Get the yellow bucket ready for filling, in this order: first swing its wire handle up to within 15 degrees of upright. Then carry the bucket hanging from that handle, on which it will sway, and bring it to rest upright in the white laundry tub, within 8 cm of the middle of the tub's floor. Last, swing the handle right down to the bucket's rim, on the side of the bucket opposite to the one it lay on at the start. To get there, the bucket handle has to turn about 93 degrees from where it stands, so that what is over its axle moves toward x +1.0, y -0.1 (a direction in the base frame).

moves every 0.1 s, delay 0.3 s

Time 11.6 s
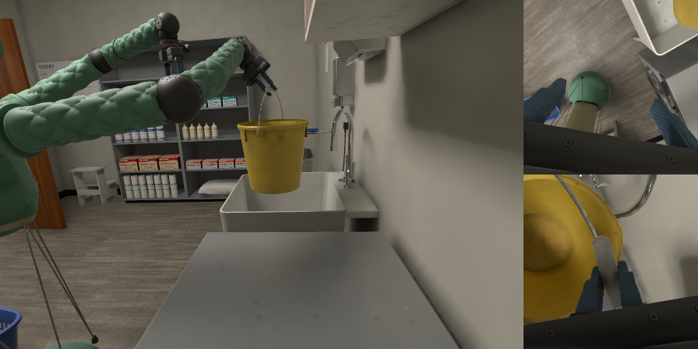C515 R513494536560576476571436470019e446494431 L414480551500600500563500423110e305443614

R502540533
R501544527
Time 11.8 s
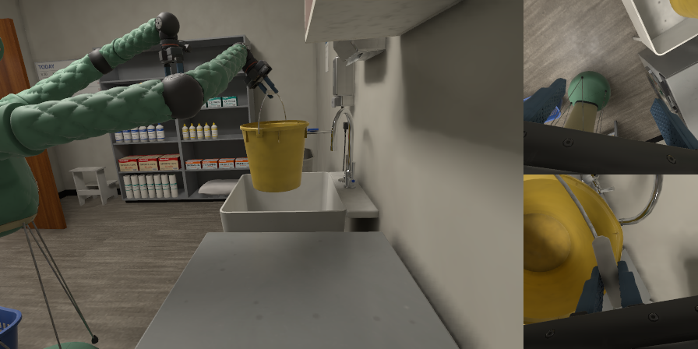C515 R514497547558577472569436466019e445492443 L414480551500600500563500423110e306443614

R501550519
R500553515e497528523
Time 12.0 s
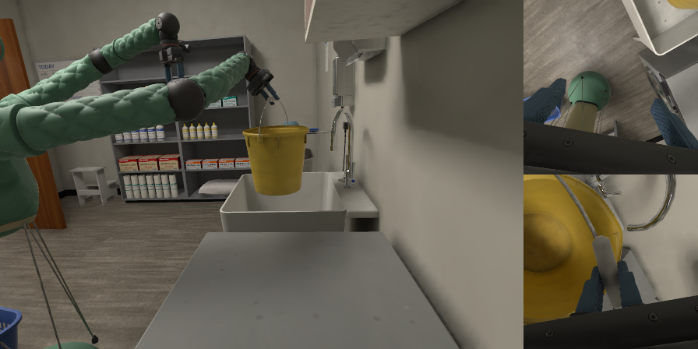C515 R515505555557577470567436464019e444494453 L415480551500600500563500423110e306443613

R500554509e497529516
R498554506e498530514
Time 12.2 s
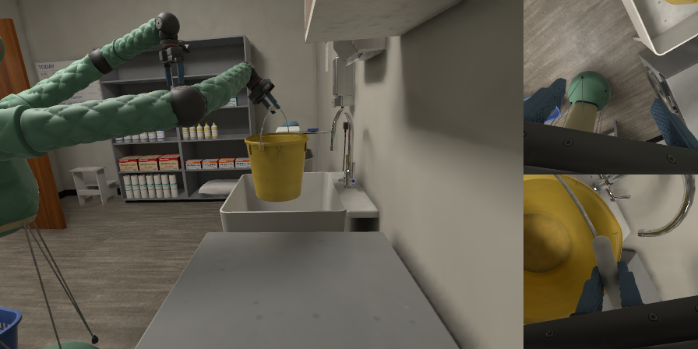C515 R516515560557576471567436464019e443499458 L414480551500600500563500423110e306443613

R498554503e497532511
R498551501e497528510
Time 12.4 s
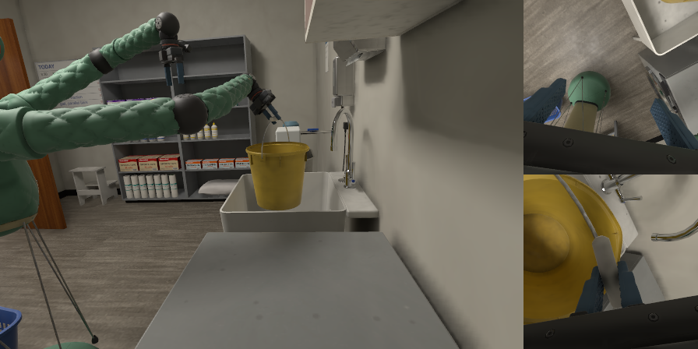C515 R517527563557577471567436464019e443505460 L414480551500600500563500423110e306443613

R497553500e496530510
R497553500e496530513
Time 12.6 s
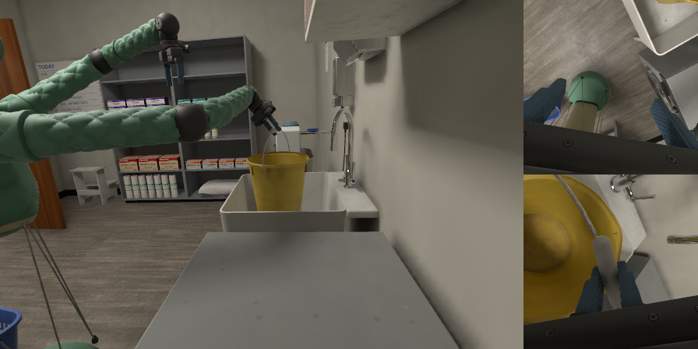C515 R517539564557576471567436464019e444511460 L414480551500600500563500423110e306443613

R498550500e495527513
R498548499e495527514
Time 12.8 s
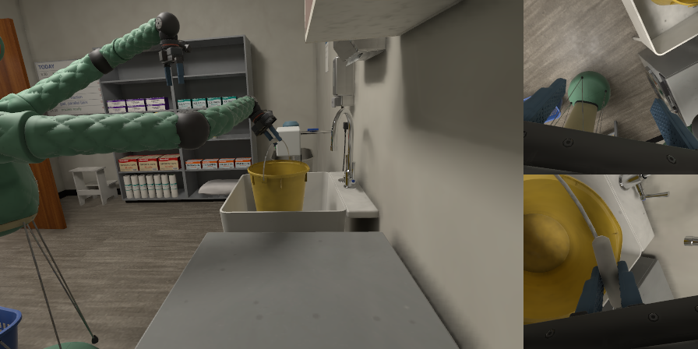C515 R517550564557577471567436464019e444516460 L414480551500600500563500423110e306443614

R498539499e494523513
R497533500e494520515
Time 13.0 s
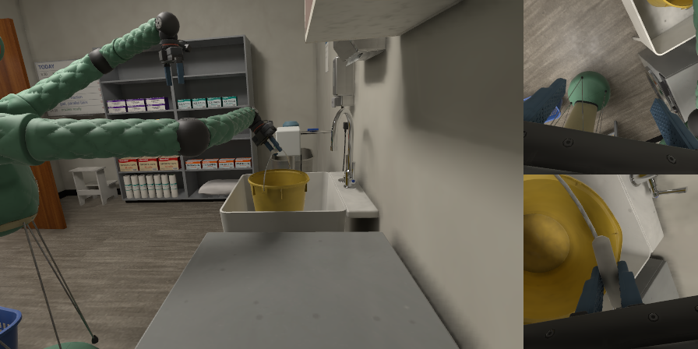C515 R517562564557577471567436464019e443521460 L414480551500600500563500423110e306443613

R497522500
R497514500
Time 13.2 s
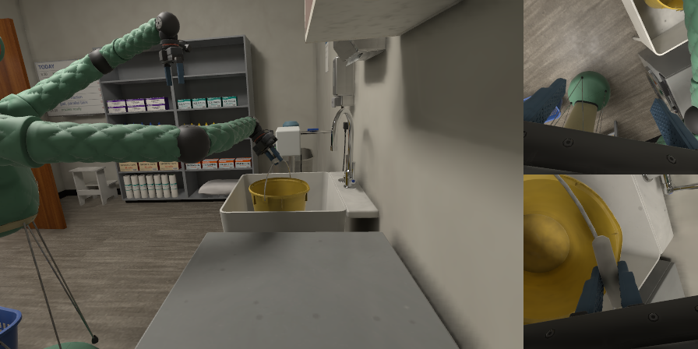C515 R517572564557577471567436464019e443526460 L414480551500600500563500423110e306443613

R498506500
R498500500
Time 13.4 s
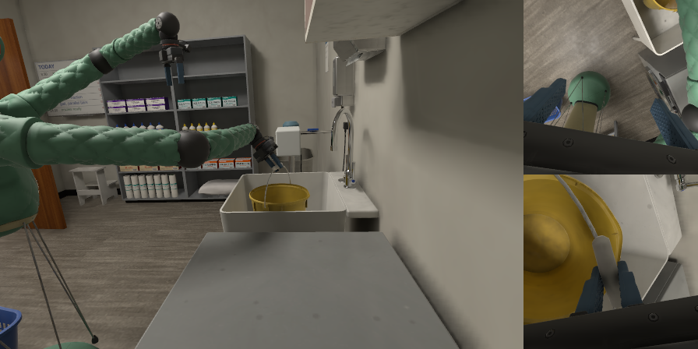C515 R517579564557577471568436464019e443530460 L414480551500600500563500423110e306443613

hold
hold
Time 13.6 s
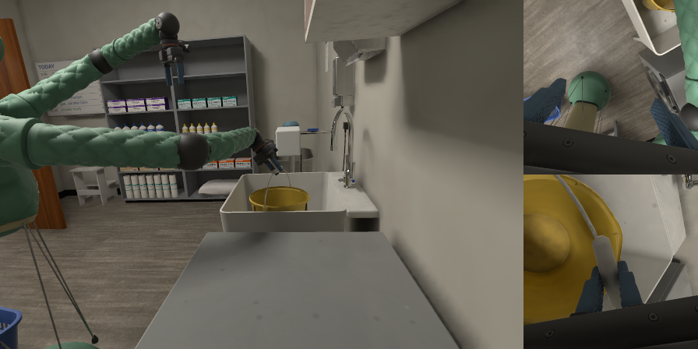C515 R517582564557577471568436464019e442532460 L414480551500600500563500423110e306443613

hold
R498499500
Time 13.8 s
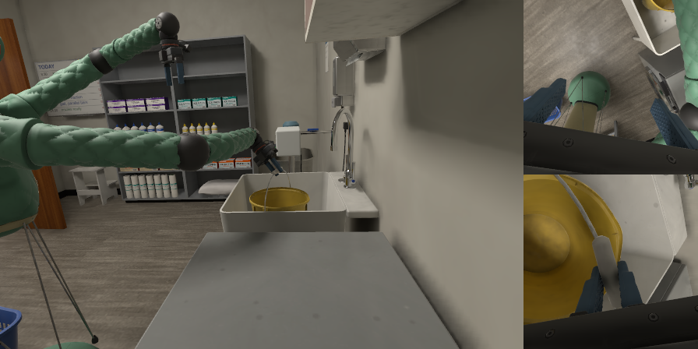C515 R517583564557577471568436464019e442532460 L414480551500600500563500423110e306443613

R498502500
R498503500
R498503500
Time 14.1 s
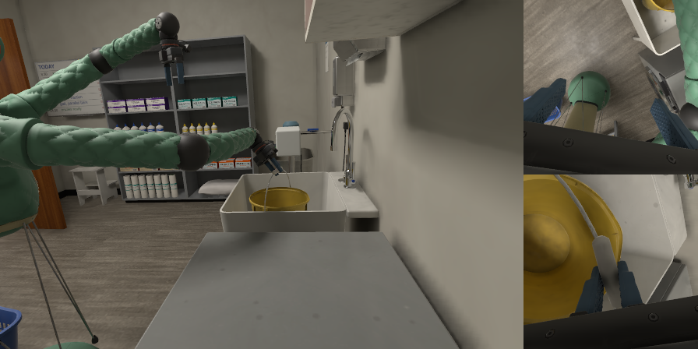C515 R517583564557577471568436464019e442532460 L414480551500600500563500423110e306443613

R498503500
R498503500
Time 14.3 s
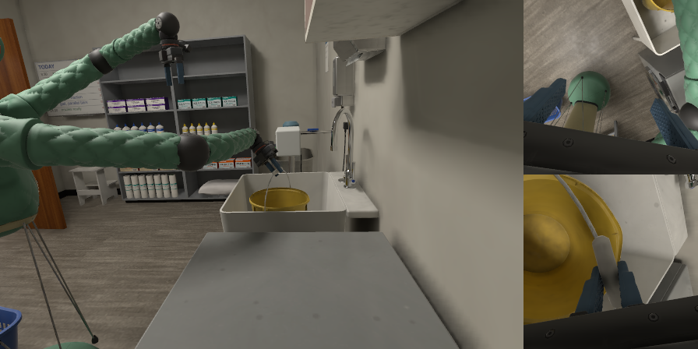C515 R517584564557577471568436464019e442533460 L414480551500600500563500423110e306443613

R498504500
R498496500
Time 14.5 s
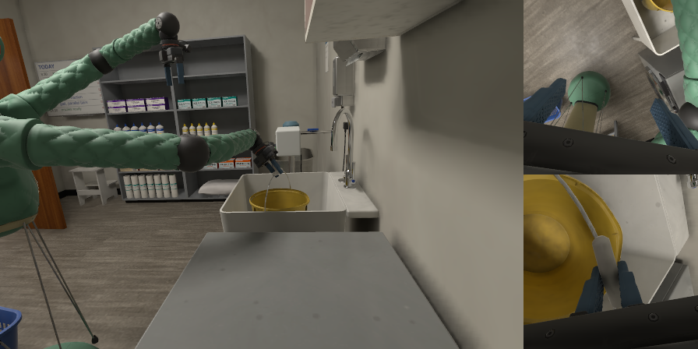C515 R517585564557577471568436464019e442533460 L414480551500600500563500423110e306443613

hold
hold
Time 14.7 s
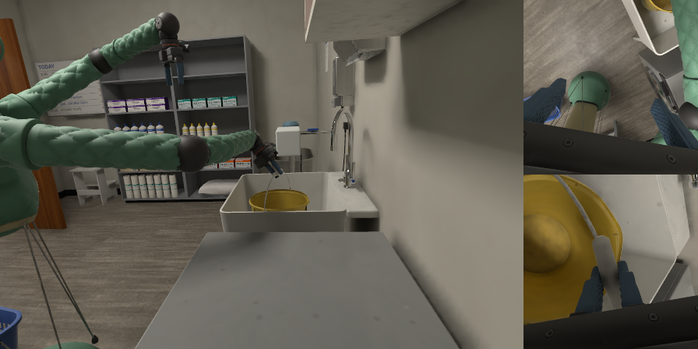C515 R517585564557577470568436464020e442534460 L414480551500600500563500423110e306443613

hold
hold
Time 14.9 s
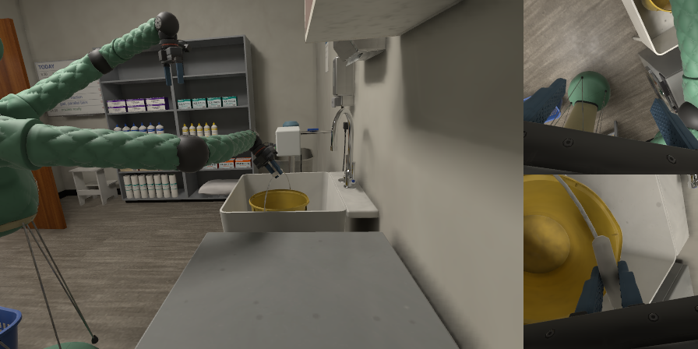C515 R516585564558576470567435465020e442534461 L414480551500600500563500423110e306443613

hold
R498498500
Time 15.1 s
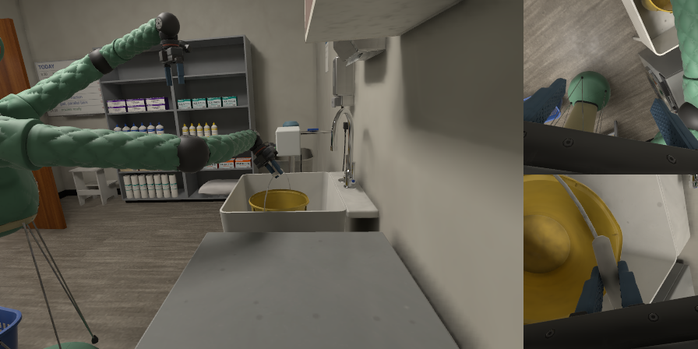C515 R517585564557577471568436464020e442534460 L415481551500600500563500423110e306443613

R498500500500500500510
hold
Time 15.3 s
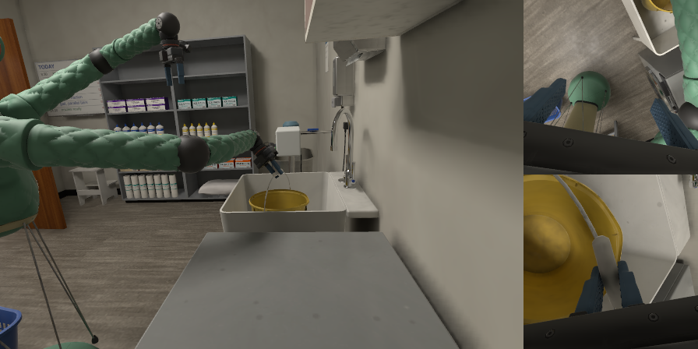C515 R517585564557577471568436464020e442534460 L415480551500600500563500423110e306443613

hold
R499499500
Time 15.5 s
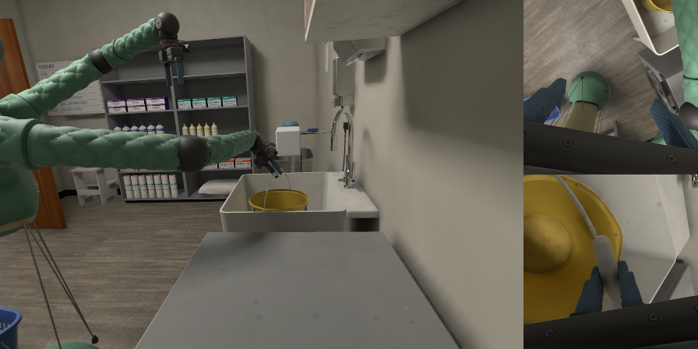C515 R517585564557577471568436464020e442534460 L414480551500600500563500423110e306443613

R500499500500500501500
R504500498504499504500
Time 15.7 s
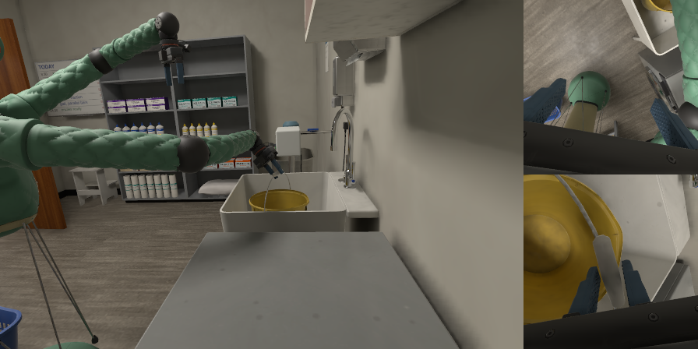C515 R517585564557577471568436464030e442534460 L414480551500600500563500423110e306443613

R510501495509497508500
R514503492512496511500
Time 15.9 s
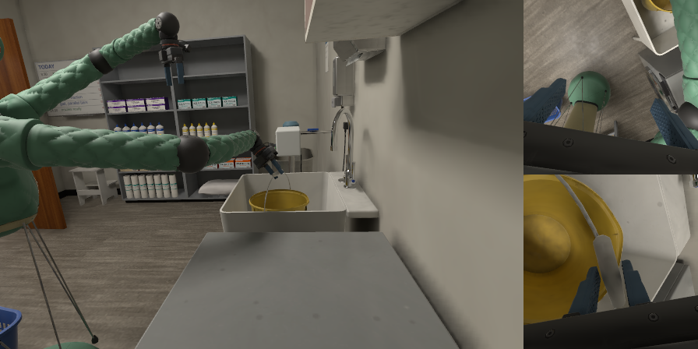C515 R517586564557577471568436464030e442534460 L414480551500600500563500423110e306443613

R515505492513496512504
R515506492514497512500
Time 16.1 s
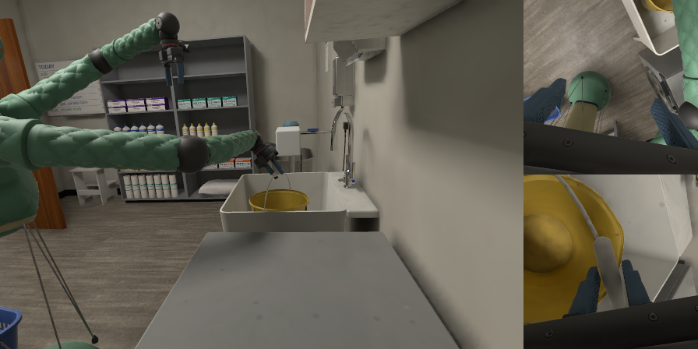C515 R517586564555579472570438463030e442534460 L414480551500600500563500423110e306443613

R514507493514497512507
R514508493514497512500
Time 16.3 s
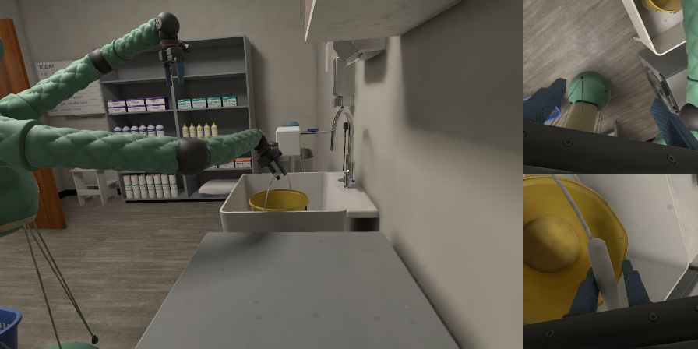C515 R520587563551583478573444461030e443536456 L414480551500600500563500423110e306443613

R513509494514498512504
R514511493515498512500e497511502
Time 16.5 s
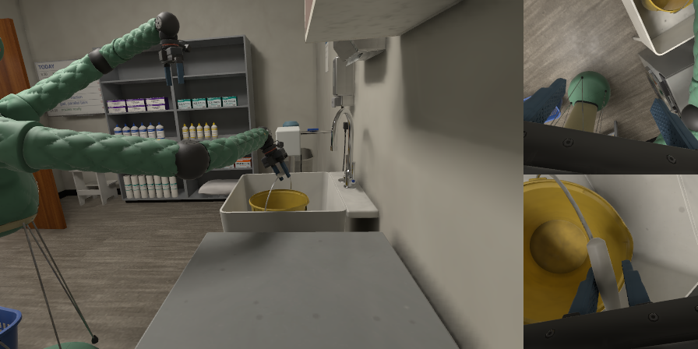C515 R524589561542590491580458458033e443538452 L414480550500600500563500423110e306443613

R513510494515499512503
R512512494515499512500
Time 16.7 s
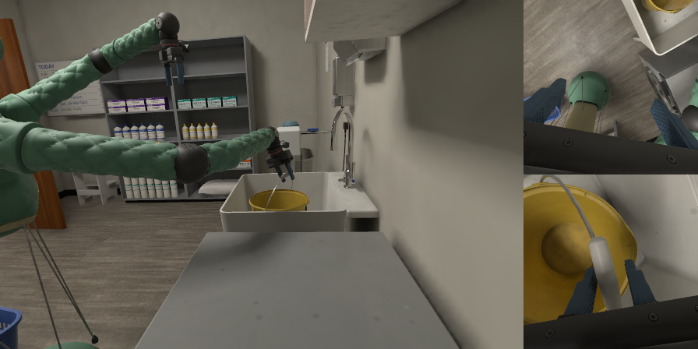C515 R527591559534594501584469456037e443540449 L414480551500600500563500423110e306443614

R510513496515499511500
R510515495514500511500
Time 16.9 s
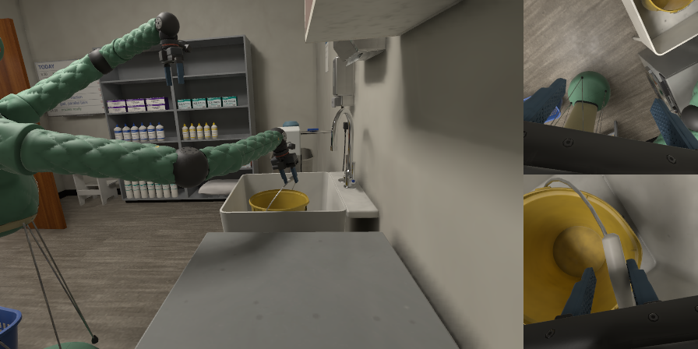C515 R530593558526596511587482454041e443542447 L414480551500600500563500423110e306443614

R509517495511501509500
R510520494507501505500
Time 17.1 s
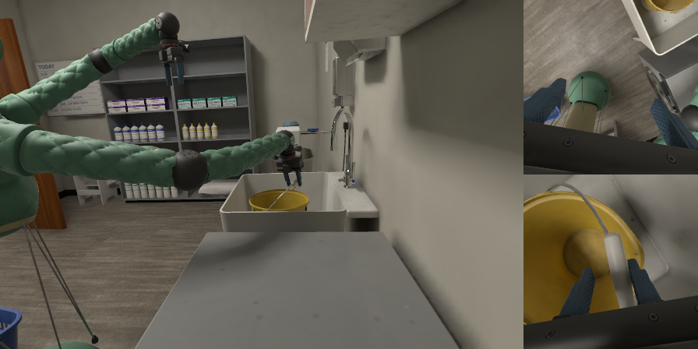C515 R533596557517596522588495453044e443544446 L414480550500600500563500423110e306443614

R509523494502500501503
R507523495500500500500
